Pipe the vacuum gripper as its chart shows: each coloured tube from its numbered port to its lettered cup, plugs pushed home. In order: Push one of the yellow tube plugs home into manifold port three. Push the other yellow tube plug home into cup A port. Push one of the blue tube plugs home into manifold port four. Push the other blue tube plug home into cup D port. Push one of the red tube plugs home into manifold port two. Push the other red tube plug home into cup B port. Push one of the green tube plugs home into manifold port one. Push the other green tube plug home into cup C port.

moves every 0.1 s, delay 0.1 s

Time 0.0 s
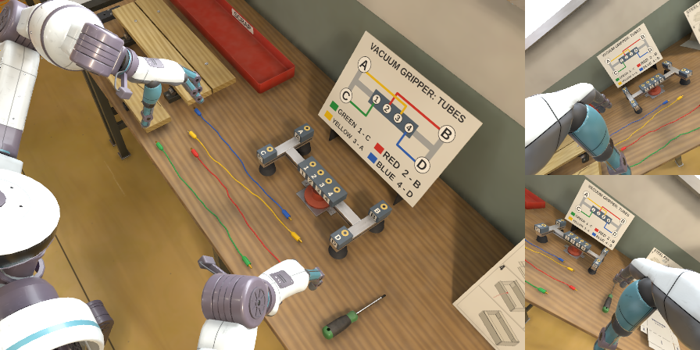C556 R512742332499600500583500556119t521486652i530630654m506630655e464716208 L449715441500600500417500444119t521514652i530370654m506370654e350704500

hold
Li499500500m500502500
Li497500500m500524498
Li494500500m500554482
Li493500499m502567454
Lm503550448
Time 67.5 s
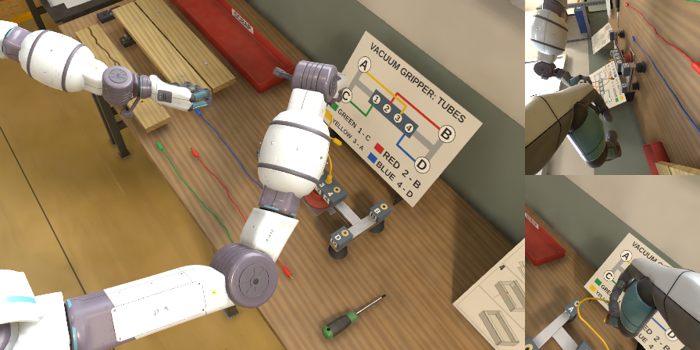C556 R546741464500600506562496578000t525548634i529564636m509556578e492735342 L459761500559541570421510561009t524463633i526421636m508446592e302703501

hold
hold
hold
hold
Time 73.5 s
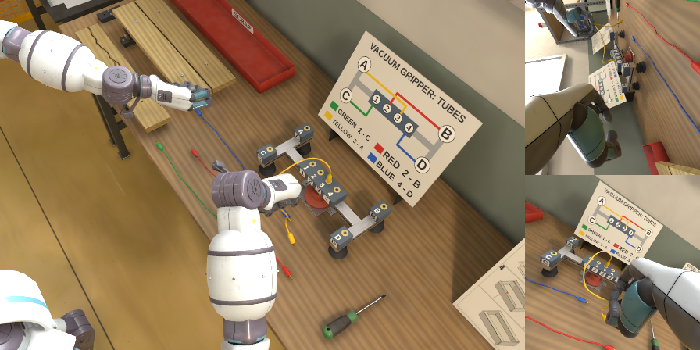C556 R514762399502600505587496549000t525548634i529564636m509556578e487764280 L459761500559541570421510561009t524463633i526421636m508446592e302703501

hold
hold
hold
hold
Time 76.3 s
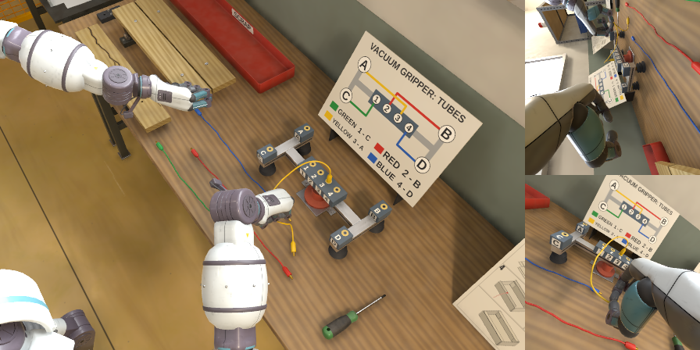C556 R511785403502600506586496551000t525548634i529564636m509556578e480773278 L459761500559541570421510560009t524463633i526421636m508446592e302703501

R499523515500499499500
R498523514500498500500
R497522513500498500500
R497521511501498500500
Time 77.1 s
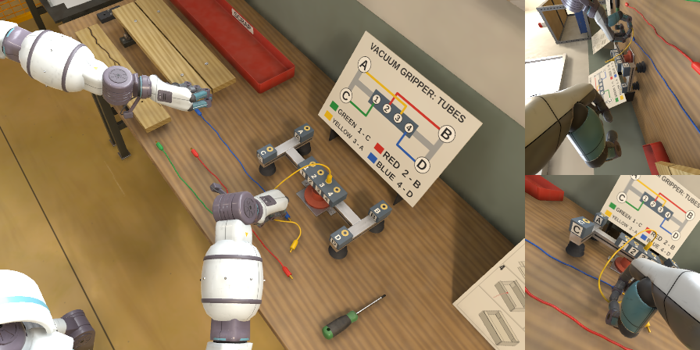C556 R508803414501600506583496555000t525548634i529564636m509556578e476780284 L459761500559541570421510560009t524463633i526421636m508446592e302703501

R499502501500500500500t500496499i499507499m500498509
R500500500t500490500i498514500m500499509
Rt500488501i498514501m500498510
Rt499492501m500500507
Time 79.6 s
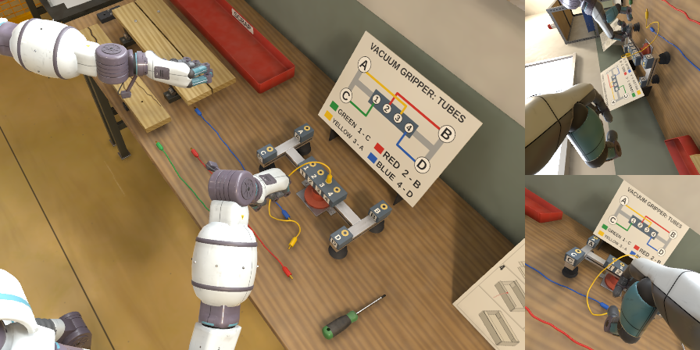C556 R509778415502600507583494556010t524537634i526579635m509554593e466776293 L461737501561535572422512561009t524463633i526421636m508446592e298705497

R497509499e482509507 L493537496497500504500e496523493
Re493508504 Le499513498
hold
L500498499
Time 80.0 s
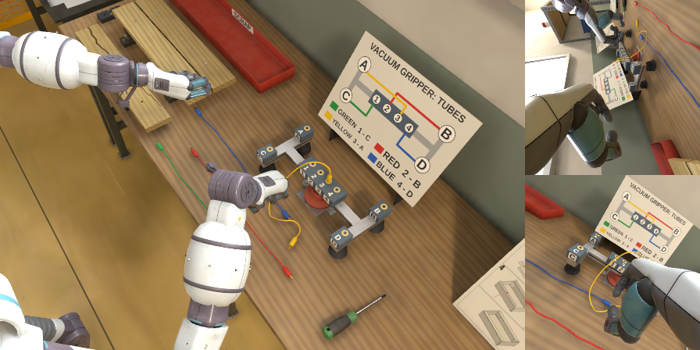C556 R508781415501600506583496556010t524537634i526579635m509554593e458778296 L459749500559540570421510561009t524463633i526421636m508446592e296712494

R500500499499500500500 L500501498499500501500
R503496496498497496500 L506503490496499503500
R505492491498493492500 L514506480492499506500
R509489483497488487500 L523511466487499509500
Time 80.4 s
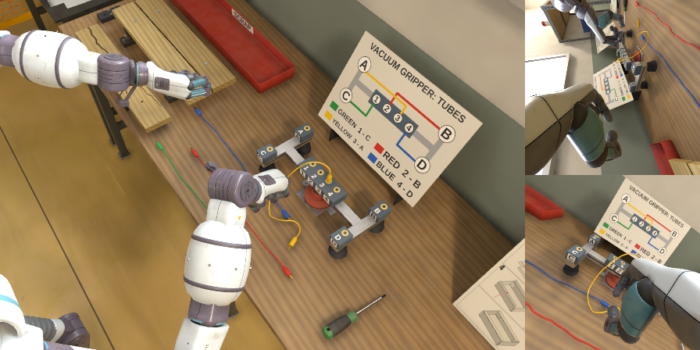C556 R508779414504600505582494558010t524537634i526579635m509554593e459777295 L460749498558543569421510560009t524463633i526421636m508446592e298712494

R511485477495483483500 L530514455483499512500
R513483474495482481500 L534516449480500514500
R513483474495482480500 L534516449480499514500
R512484474495481480500 L534516450480499514500e558502499
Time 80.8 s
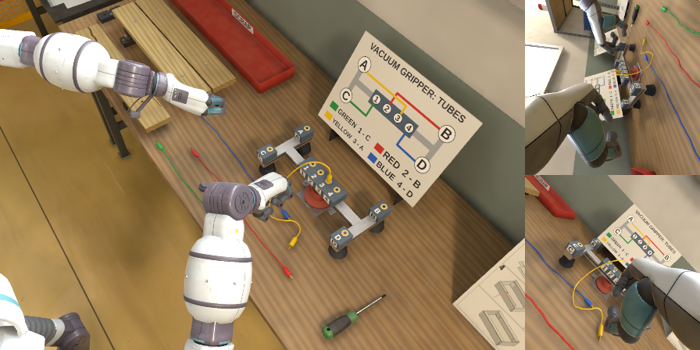C556 R514773405527596502564481574010t524537634i526579635m509554593e464772280 L471756480548566557418511557009t524463633i526421636m508446592e316713496

R511484474495481481500 L533517451479499514500e558502496
R512484474495482481500 L534516452479499513500e557504493
R513486473495482481500 L534519451480499513500e557508489
R514485473495481481500 L534518451480499513500
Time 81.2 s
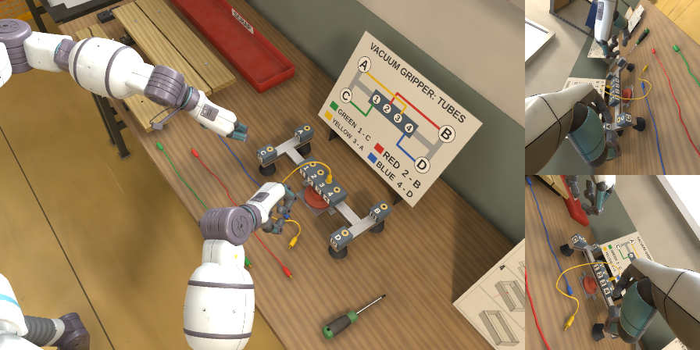C556 R520766394553584505535473590010t524537634i526579635m509554593e468762260 L485765458532589534415510552009t524463633i526421636m508446592e341715495

R514484473495481481500 L534518452480500513500
R514485472495481481500 L534519452480500513500
R514485472495481480500 L534520452480499513500
R514486472495481480500 L534520452480499513500e551516470
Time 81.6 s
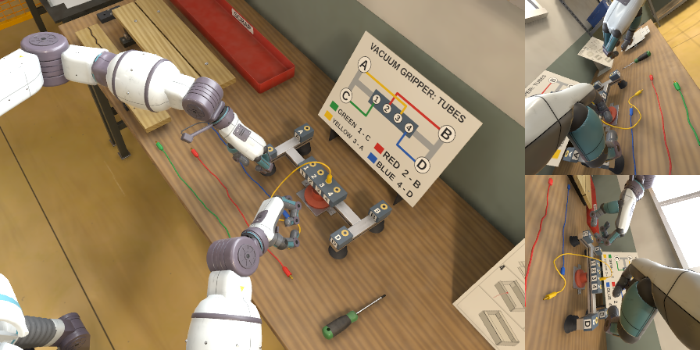C556 R526759383573566516501476597010t524537634i526579635m509554593e470747238 L499773436512599506413508549009t524463633i526421636m508446592e365720486

R514487472495482481500 L534521452480499513500e550517466
R514488476496484484500 L535520453481499513500
R511491481496487488500 L534522453480499513500
R507494489498493493500 L532526458481499512500
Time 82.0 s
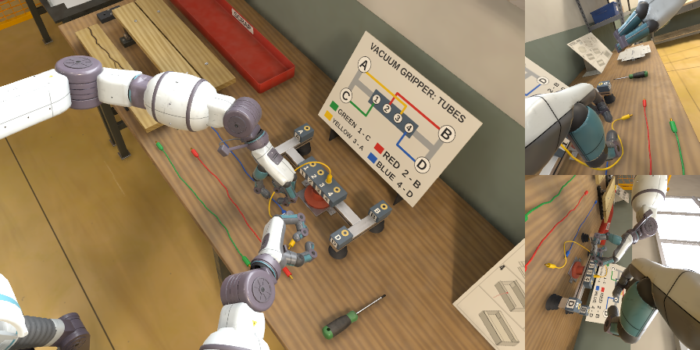C556 R532752372583545531472487595010t524537634i526579635m509554593e468727220 L513782414492597477411503546009t524463633i526421636m508446592e387728471

L531530466482498511500
R501501500500499500500 L523534482487498509500
L515536499492499505500e521511467
L508531508496499502500
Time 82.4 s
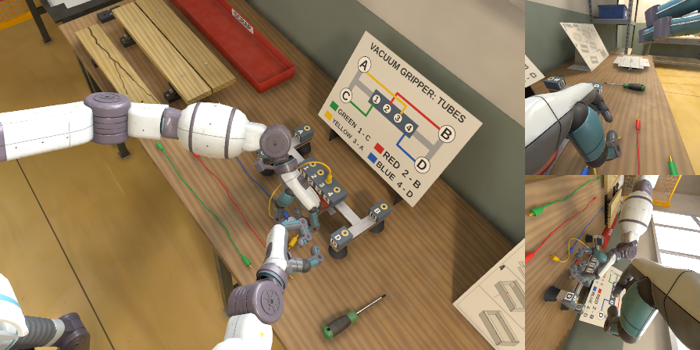C556 R534750370584541536465491593010t524537634i526579635m509554593e468721217 L525794398476585452410499544009t524463633i526421636m508446592e404738450

L505524509498499501500
R499500500 L502514505499500501500
L501505502
hold
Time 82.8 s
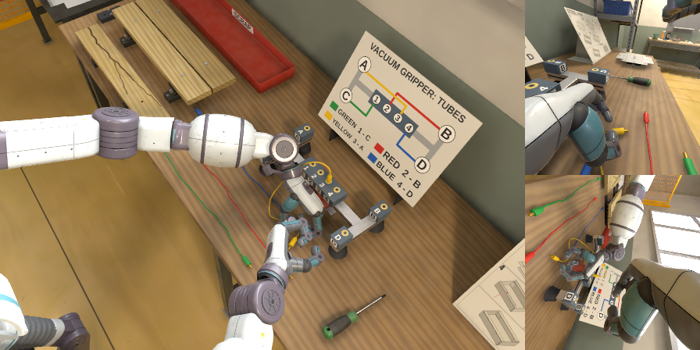C556 R534750370584541536465491593010t524537634i526579635m509554593e468721217 L527805401474581448410499544009t524463633i526421636m508446592e409740441

hold
hold
hold
hold
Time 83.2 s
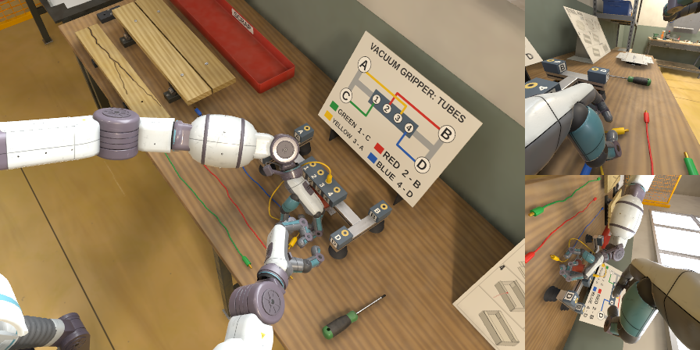C556 R534750370584541536465491593010t524537634i526579635m509554593e468721217 L527805401474581448410499544009t524463633i526421636m508446592e409740441

L501500501
hold
hold
hold
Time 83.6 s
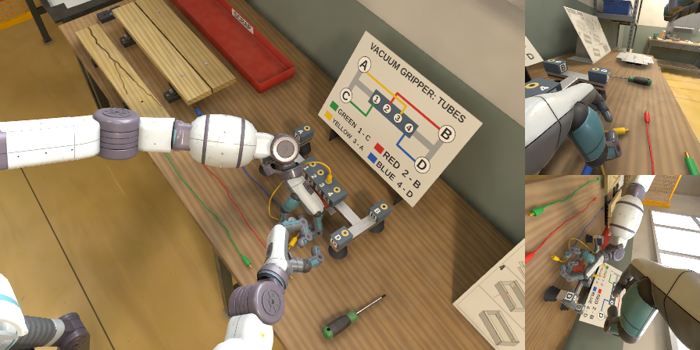C556 R534750370584541536465491593010t524537634i526579635m509554593e468721217 L527805402474581448410499544009t524463633i526421636m508446592e410740441

L498501497
L496503494500501500500
L495506493
L496507494
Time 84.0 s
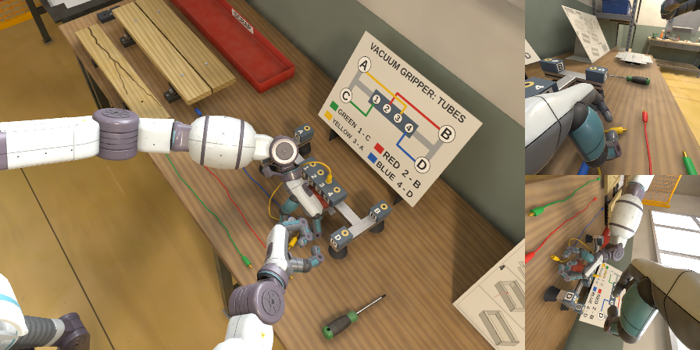C556 R534750370584541536465491593010t524537634i526579635m509554593e468721217 L526806400473581448410499544009t524463633i526421636m508446592e409741441

L497507496
L499508498
L500508499
R500500500 L500508499
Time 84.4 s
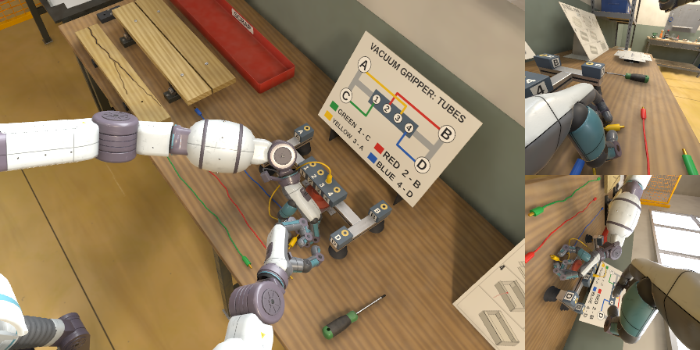C556 R534750370584541536465491593010t524537634i526579635m509554593e468721217 L525809399473581448410499544009t524463633i526421636m508446592e408743441

L500505500
L499504500
hold
Lt499499500i500502500
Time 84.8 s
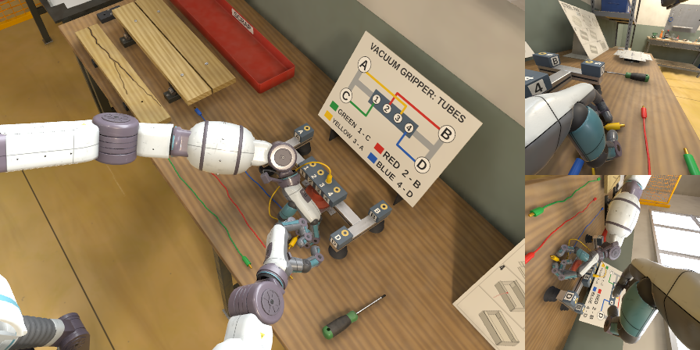C556 R534750370584541536465491593010t524537634i526579635m509554593e468721217 L525810398474581448410499544009t525462633i526421635m508446592e409743440

Lt499496500i500505500
hold
Li500505500
Lt499497500i500505500
hold
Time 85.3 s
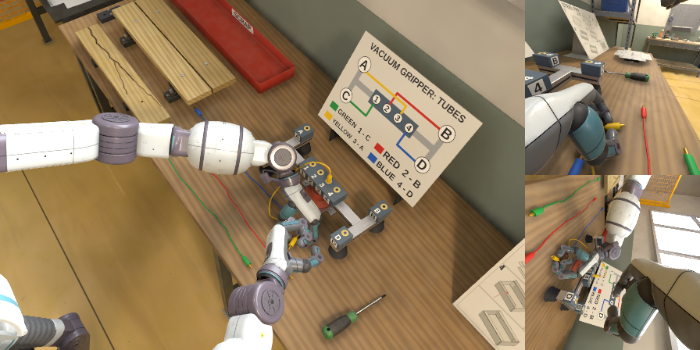C556 R534750370584541536465491593010t524537634i526579635m509554593e468721217 L525810398474581448410499544004t525460633i527426635m508446592e408743440

Lt499497500i500502500
Lt499500500
Lt500497499i501504498m500500498
Lt500495498i501506497m500500496
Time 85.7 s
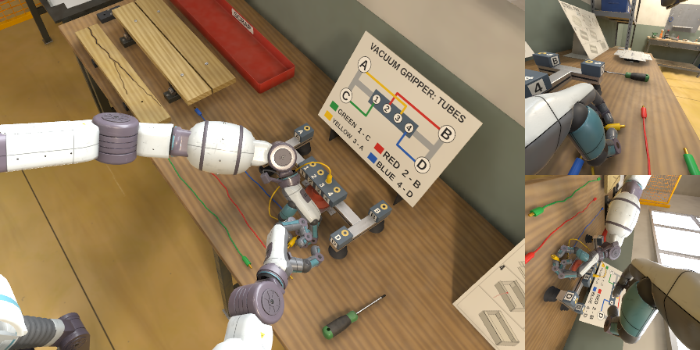C556 R534750370584541536465491593010t524537634i526579635m509554593e468721217 L525810398474581448410499544001t525459633i527428635m508446592e408743440

hold
Lt499494498i501505498m500500496
Li501505498m500500496
Lm500500496
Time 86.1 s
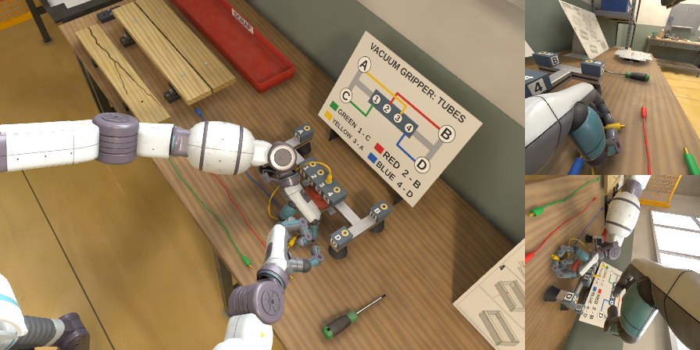C556 R534750370584541536465491593010t524537634i526579635m509554593e468721217 L525810398473581448410499544000t526458632i527430634m508446588e408743440

Lm500500496
L500502500t500493497i501507497m500500496
L500494500502501499500t500488495i502511494m500500496
L499483500503501498500t501485494i503514493
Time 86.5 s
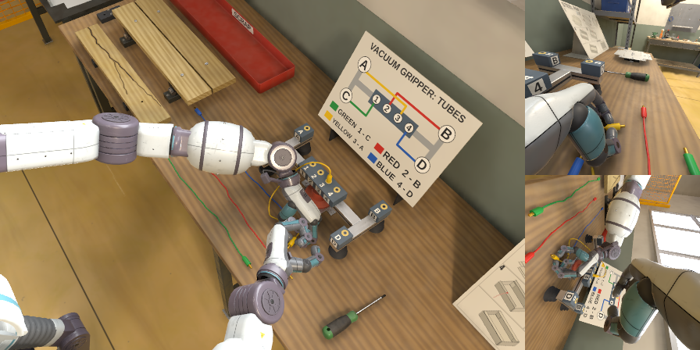C556 R534750370584541536465491593010t524537634i526579635m509554593e468721217 L525810398473581448410499544000t525458632i527430635m508445583e408743440

L497467502506500496500t501486494i502512494m500499497e487487529
L492457506509500494500t501490496i501509496e481480538
L486447512511500492500t500492497i499507497m500499498e476473545
L482442515513500490500t501491496i502508496e473468547
